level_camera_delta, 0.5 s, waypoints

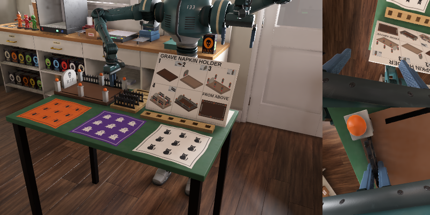R -271 593 1593, 0 100 1, -41 1 -91, 10. L 333 261 1235, 0 100 0, -90 0 43, 110. Base. Camera 634, 1 42 91, 100 -2 0

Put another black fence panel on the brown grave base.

R500499500500500500518 L500500500 B500500500
